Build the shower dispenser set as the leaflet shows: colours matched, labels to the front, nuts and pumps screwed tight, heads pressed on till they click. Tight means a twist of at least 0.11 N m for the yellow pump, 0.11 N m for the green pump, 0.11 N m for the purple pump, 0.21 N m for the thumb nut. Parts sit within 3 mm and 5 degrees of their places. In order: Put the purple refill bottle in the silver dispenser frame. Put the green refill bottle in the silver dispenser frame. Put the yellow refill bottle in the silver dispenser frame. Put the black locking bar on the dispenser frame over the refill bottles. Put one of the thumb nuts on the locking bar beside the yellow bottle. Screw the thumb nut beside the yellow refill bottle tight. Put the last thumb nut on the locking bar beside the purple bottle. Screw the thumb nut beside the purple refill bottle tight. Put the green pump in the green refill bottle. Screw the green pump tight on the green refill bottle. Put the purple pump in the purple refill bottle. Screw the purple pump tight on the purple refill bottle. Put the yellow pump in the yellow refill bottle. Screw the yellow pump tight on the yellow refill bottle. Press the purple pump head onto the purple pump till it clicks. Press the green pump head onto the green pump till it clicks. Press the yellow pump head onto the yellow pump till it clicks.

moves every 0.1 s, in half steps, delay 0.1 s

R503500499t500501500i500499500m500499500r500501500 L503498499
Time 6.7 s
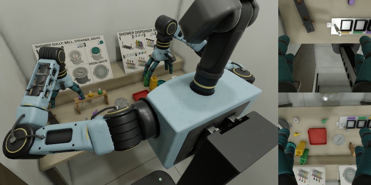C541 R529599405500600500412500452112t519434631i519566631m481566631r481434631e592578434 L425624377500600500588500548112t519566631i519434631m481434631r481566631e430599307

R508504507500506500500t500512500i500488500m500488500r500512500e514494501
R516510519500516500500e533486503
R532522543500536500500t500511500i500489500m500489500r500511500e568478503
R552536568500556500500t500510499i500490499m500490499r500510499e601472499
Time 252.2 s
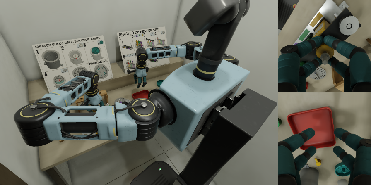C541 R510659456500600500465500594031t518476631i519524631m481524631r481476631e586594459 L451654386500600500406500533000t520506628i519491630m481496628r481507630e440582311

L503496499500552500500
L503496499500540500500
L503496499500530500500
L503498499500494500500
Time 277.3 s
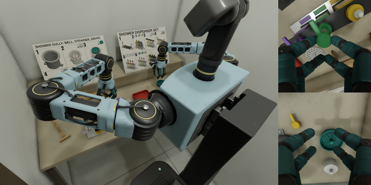C541 R545659485500600500457500590031t518476631i519524631m481524631r481476631e617590459 L466640399500600500400500502019t519517631i519481631m481494628r481506628e441577327

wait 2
L501500498
L501502498500502500500
L501506498500504500500
L501510496
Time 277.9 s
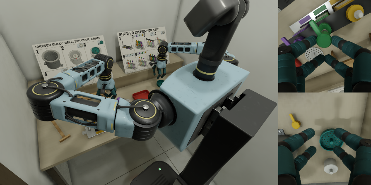C541 R545659485500600500457500590031t518476631i519524631m481524631r481476631e617590459 L466641399500600500400500501019t519517631i519481631m481494628r481506628e441577327

L501512496
L501514496
L501514498
hold
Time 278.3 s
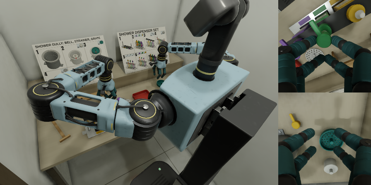C541 R545659485500600500457500590031t518476631i519524631m481524631r481476631e617590459 L466643399500600500400500503019t519517631i519481631m481494628r481506628e441578327

hold
hold
hold
L500502496t500486494i500522491m500513493r500487493
Lt500479490i500533483m500523485r500477485
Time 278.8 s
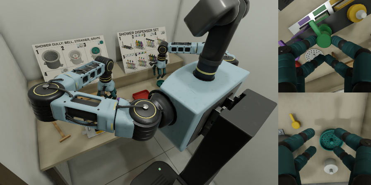C541 R545659485500600500457500590031t518476631i519524631m481524631r481476631e617590459 L466643399500600500400500503019t519517631i519481631m481494628r481506628e441578327

L501504498t500478489i500534481m500524484r500476484
L501504498
L501506498t500479490
L501510498i500535481
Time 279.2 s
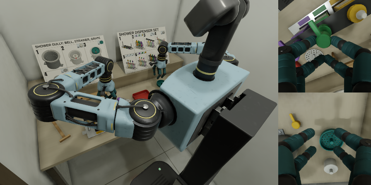C541 R545659485500600500457500590031t518476631i519524631m481524631r481476631e617590459 L466644399500600500400500503018t519515630i519481631m481495628r481505627e441578327

L501514498
L501516498
L501518498
L501520498
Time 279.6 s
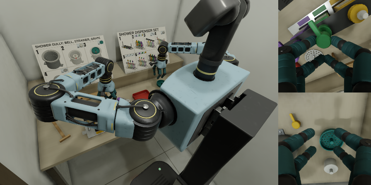C541 R545659485500600500457500590031t518476631i519524631m481524631r481476631e617590459 L466645399500600499400500503018t519515630i519481631m481495628r481505627e441579328

L499518497
hold
hold
hold
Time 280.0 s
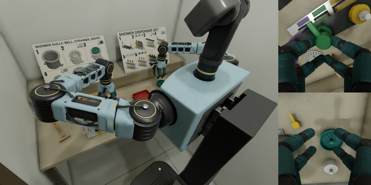C541 R545659485500600500457500590031t518476631i519524631m481524631r481476631e616590459 L466647399500600499400500503015t519514629i519483630m481495628r481505627e441580328

hold
L503504497502510501500
L503502497502516501500
L503502497502516501500
hold
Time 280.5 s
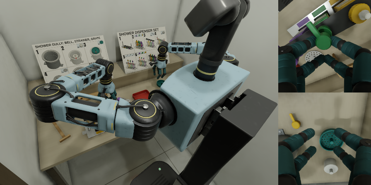C541 R545659485500600500457500590031t518476631i519524631m481524631r481476631e616590459 L466647399500600499400500506015t519514629i519483630m481495628r481505627e441580328

hold
L501502498
hold
hold
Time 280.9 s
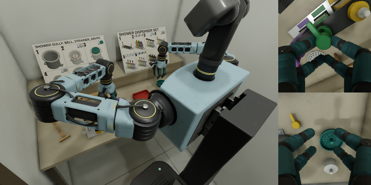C541 R545659485500600500457500590031t518476631i519524631m481524631r481476631e617590459 L466647399500600500401500510015t519514629i519483630m481495628r481505627e441580328

R506494485500510500500t500497500i500503500m500503500r500497500 Lt500490496i500518492m500513493r500487493
R514488471500520500500 L501498498t500501500i500501500m500499500r500499500
R528478445499542497500 L500492500t500502500i500498500m500498500r500502500
R542472422500560496500m500501500 L500482506502496501500t500504500i500496500m500496500r500504500
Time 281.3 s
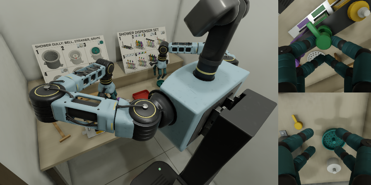C541 R546658483500600500463500593036t518474631i519526631m481526631r481474631e618590459 L466647399500600500401500510018t519516629i519481631m481493628r481506628e441580328

R547472409501570492500 L494468526502486501500t500510501i500490500m500486501r500515501
R547478409501568486500 L490456548500474500500t500513501i500489500m500484502r500516502
R537488429500554483500 L485456569500464500500t500509501m500485502r500515502e515480566
R524498451499538480500 L481462585500458500500t500502501i500499500m500490502r500510502e519478572
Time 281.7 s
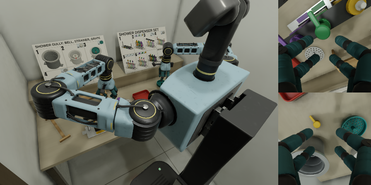C541 R553654470504600501496499600037t518473631i519526631m481527631r481473631e625589456 L465642403500600500400500502038t519527630i519472631m481481629r481519629e441579330

R513502473497522480500 L484474578502460501500e519486566
R506502485497510480500 L486484561502468501500
L492490536502480501500m500498500
Lr500501500
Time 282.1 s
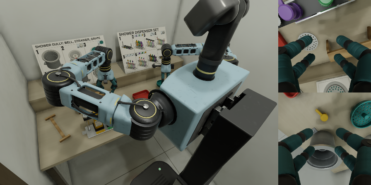C541 R555654466514599498509500600037t518473631i519526631m481527631r481473631e623589457 L463638415500600499402500482038t519527631i519472631m481474631r481526631e444576340

Lm500499500r500501500
R501498496501500498500
hold
hold
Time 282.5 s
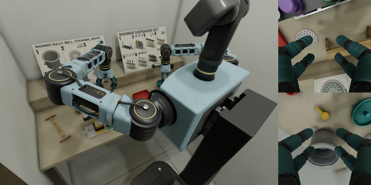C541 R555654465517599498509500600037t518473631i519526631m481527631r481473631e622589457 L463638417500600500402500480038t519527631i519473631m481473631r481527631e445576342

R500508500 L501500498
R503516499501500498500
R505532498
R507544499e496506500
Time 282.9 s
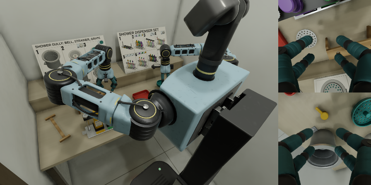C541 R555655466517598498509500600037t518473631i519526631m481527631r481473631e621589458 L463638417500600500402500480038t519527631i519473631m481473631r481527631e445576342

R510554497
R512558498
R512560496
R512562496
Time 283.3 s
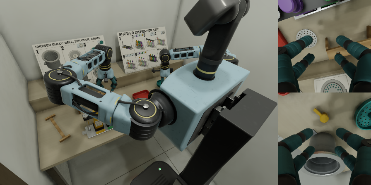C541 R557664466518598498509500600037t518473631i519527631m481527631r481473631e621591457 L463638417500600500402500480038t519527631i519473631m481473631r481527631e445576342

R512560496
R512562496
R512562496
R512560496
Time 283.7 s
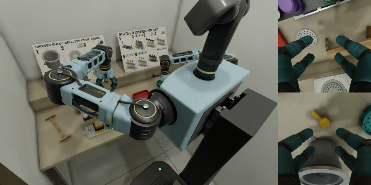C541 R559673465518598498509500600037t518473631i519527631m481527631r481473631e621594457 L463638417500600500402500480038t519527631i519473631m481473631r481527631e445576342

R512560496
R510556497
R510548497
R507536499
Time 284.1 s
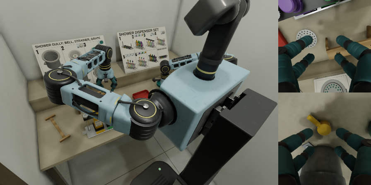C541 R560682465518598498509500600037t518473631i519527631m481527631r481473631e620597457 L463638417500600500402500480038t519527631i519473631m481473631r481527631e445576342

R505522498
hold
hold
hold
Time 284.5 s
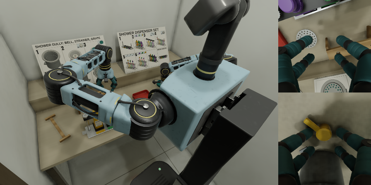C541 R561687465518598498509500600037t518473631i519527631m481527631r481473631e619599456 L463638417500600500402500480038t519527631i519473631m481473631r481527631e445576342

hold
Rt500505500i500495500m500495500r500505500
R500498496
Rt500505500i500495500r500505500
Rt500505500i500495500m500495500r500505500
Rt500505500i500495500m500495500r500505500
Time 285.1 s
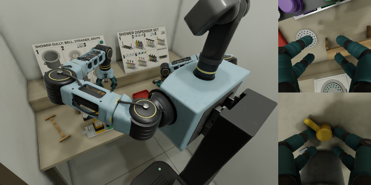C541 R561687465518598499509500600028t518478631i519522631m481522631r481478631e620599456 L463638417500600500402500480038t519527631i519473631m481473631r481527631e445576342

Rt500505500i500495500r500505500
Rt500503500i500498500m500495500r500505500
Rt501500500i500500499m500496500r500505500
Rm500496500r500505500
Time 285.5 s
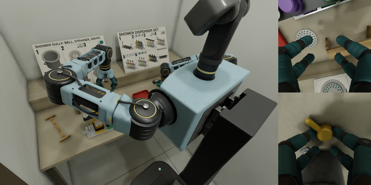C541 R561686465518598499509500600022t518482632i519520632m481518631r481483631e619599456 L463638417500600500402500480038t519527631i519473631m481473631r481527631e445576342

Rm500496500r500505500
Rm500496500r500504500
Rt499502500i500499500m500499500r500501500
Rt499506498i500494498m500496498r500505497
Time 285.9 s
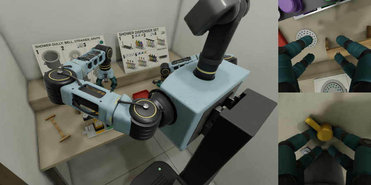C541 R561686465518598498509500600023t519481631i519520631m481513631r481488631e619599456 L463638417500600500402500480038t519527631i519473631m481473631r481527631e445576342

R501498498t500509497i500489497m500491496r500509496
R501492498t500509496i500486495m500489495r500511494
R498480499t500507497r500508496
R494460500t500507498i500486496
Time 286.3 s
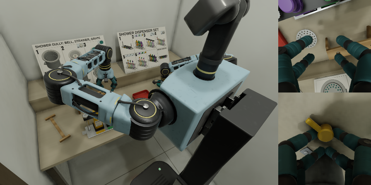C541 R561686465518598498509500600018t519485630i519519630m481507628r481494628e620599456 L463638417500600500402500480038t519527631i519473631m481473631r481527631e445576342

R489440500i500487496r500506498
R487420499e504470506
R486408499500500500500e504466506
R483400500
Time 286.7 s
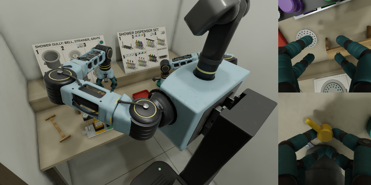C541 R560679465517598499509500600018t519484631i519518630m481507628r481495628e621596457 L463638417500600500402500480038t519527631i519473631m481473631r481527631e445576342

R483398500
R483404500
R486414499
R488432497
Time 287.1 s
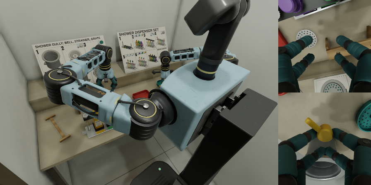C541 R557664466517599499509500600018t519484631i519518630m481507628r481495629e622591457 L463638417500600500402500480038t519527631i519473631m481473631r481527631e445576342

R492450499
R496472499500500500500
hold
R499494497
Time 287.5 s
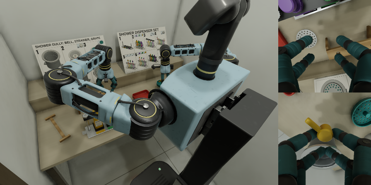C541 R555655466517599499509500600018t519484631i519518630m481507628r481495629e621589458 L463638417500600500402500480038t519527631i519473631m481473631r481527631e445576342

hold
hold
hold
L511496489
L526492478500502500500
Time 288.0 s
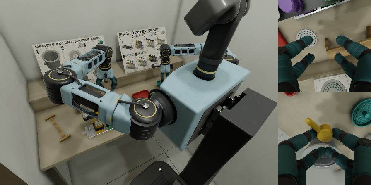C541 R555654466517599499509500600018t519484631i519518630m481507628r481495629e621589458 L463638417500600500402500480038t519527631i519473631m481473631r481527631e445576342

L553484459500506500500
L578476440500510500500
L601470424500514500500
L617466411500516500500e494482472
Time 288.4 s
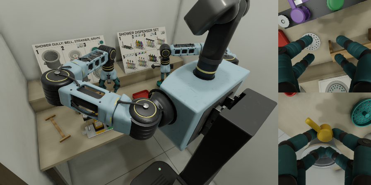C541 R555654466517599499509500600018t519484631i519518630m481507628r481495629e621589458 L469636412500600500402500482038t519527631i519473631m481473631r481527631e444575339

L626464404498516499500e497478480
L627464402498518499500e499476487
L621466406497516497500e504478500
L609468416499516497500e506478507
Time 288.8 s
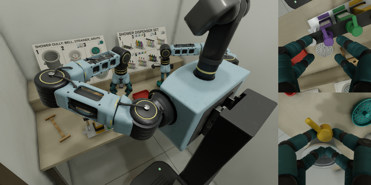C541 R555654466517599499509500600018t519484631i519518630m481507628r481495629e621589458 L487631398499600501400499490038t519527631i519473631m481473631r481527631e443572335

L585476433
L560484451498508499500
L536492469
Ri499488496 L517496483
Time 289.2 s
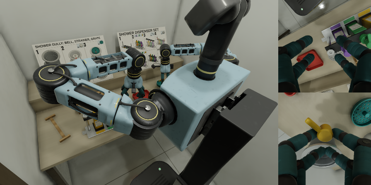C541 R555654466517599499509500600018t519484631i519518630m481507628r481495629e621589458 L501627387499600501400499497038t519527631i519473631m481473631r481527631e444568336

Ri499488496
Ri499488496
R501498496i499488496
Ri499488496
Ri498488496
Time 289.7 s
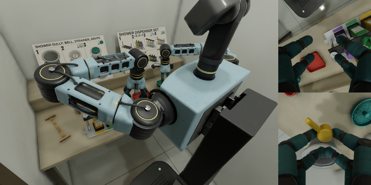C541 R555654466517599499509500600018t519484631i519518630m481507628r481495629e621589458 L503626386499600500400499498038t519527631i519473631m481473631r481527631e444568337

Ri498488496
Ri498488496
Ri498488496 L503500499
Ri498488496
Ri498488496
Ri498488496
Ri498488496
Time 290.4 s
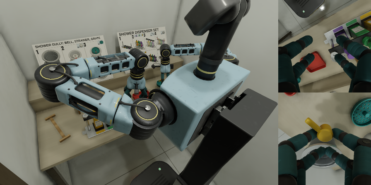C541 R555654466517599499509500600018t519484631i519518630m481507628r481495629e621589458 L503626386500600500400500498038t519527631i519473631m481473631r481527631e444568337

Ri498488496
Ri498488496
Ri498488496 B500500503
Ri498488496 B499499512
Ri498488496 B499497526
Ri498488496 B498496540
Ri498488496 B498495551
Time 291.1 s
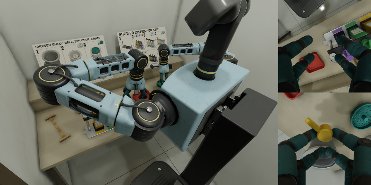C541 R551654465517599499505500600018t519484631i519518630m481507628r481495629e618589460 L502626384500600500400500494038t519527631i519473631m481473631r481527631e445568333

Ri498488496 B497493561
Ri498488496 B497492569
Ri498488495 B497492574
Ri498488495 B497492577
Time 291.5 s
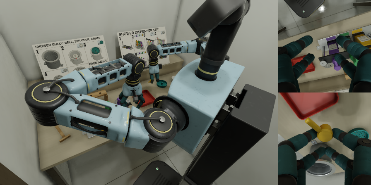C541 R533654462517599502488500599018t519484631i519518630m481507628r481495629e599589468 L499626373500600500403500477038t519527631i519473631m481473631r481527631e451568314

Ri498488496 B497492577
Ri498488496 B497492574
Ri498488496 B498493568
Ri498488496 B498494560
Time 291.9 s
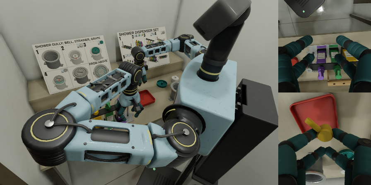C541 R510654453516599506466500594017t519484631i519518630m481507628r481495629e574589474 L497626359500600500410500456038t519527631i519473631m481473631r481527631e464568290

Ri498488496 B498495550
Ri498488496 B498496539
Ri497488496 B499497526
Ri497488496
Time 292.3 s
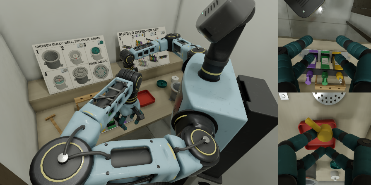C541 R496654444515598508452500588018t519484631i519518630m481507628r481495629e556589474 L497626349500600500418500443038t519527631i519473631m481473631r481527631e475568276

Ri497488496
Ri497488496
Ri497488496
Ri497488496
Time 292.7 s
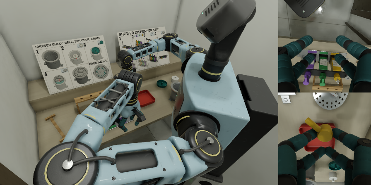C541 R495654443515599509451500587018t519484631i519518630m481507628r481495629e553589474 L497626348500600500419500442038t519527631i519473631m481473631r481527631e476568274

Ri497488496
Ri497488496
Ri497488496
Ri497488496
Ri497488496
Ri497488496
Ri497488496
Ri497488496
Ri497488496
R501498496i497488496
R493492486500496500500i497488496
R481484471500490500500i497488496
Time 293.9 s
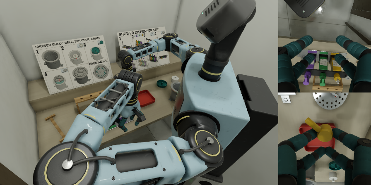C541 R495654443515599509451500587018t519484631i519518630m481507628r481495629e553589474 L497626348500600500419500442038t519527631i519473631m481473631r481527631e476568275

R459468445500478500500i497488496
R440454418500466500500i497488496
R420442393500456500500i497488496
R410434376500450500500i497488496
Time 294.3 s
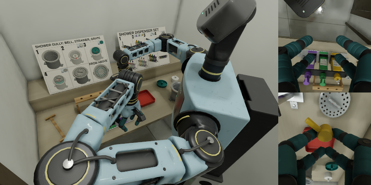C541 R488649435514598510441500580018t519484631i519518630m481507628r481495629e546589472 L497626348500600500419499442038t519527631i519473631m481473631r481527631e476568275

R403436365500444500500i497488496e372478410
R400442361499442502500i497488496
R397456358499442502500i497488496
R398470356499442502500i496488496
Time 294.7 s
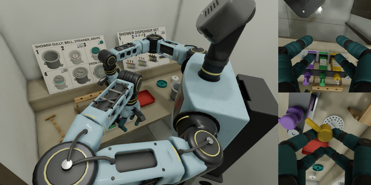C541 R472640416511598514420501560017t519484631i519518630m481507628r481495629e527587460 L497626348500600500419499442038t519527631i519473631m481473631r481527631e476568275

R403490365499444502500i496488496
R413504377501450503500i496488496
R436516408500462504500i496488496
R458518438500474504500i496488496
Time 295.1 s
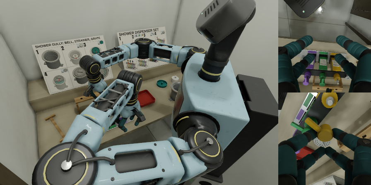C541 R456638395508598516406501535017t519484631i519518630m481507628r481495629e511585439 L497626348500600500419500442038t519527631i519473631m481473631r481527631e476568275

R478516468499484504500i496488496
Ri496488496
Ri496488496
Ri496488496
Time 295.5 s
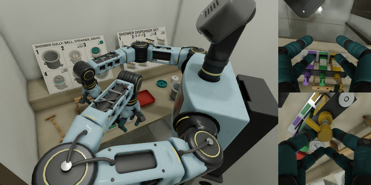C541 R452641390505598517404500526017t519484631i519518630m481507628r481495629e508586431 L497626348500600500419500442038t519527631i519473631m481473631r481527631e476568275

Ri496488496
Ri496488496
Ri496488496
Ri496488496
Ri496488496
R503498503i496488496
Ri496488496
Ri496488496
Ri496488496
Ri496488496
Ri496488496
Ri496488496
R504500501i496488496
R504504501500496500500i496488496
R504508501500494500500i496488496
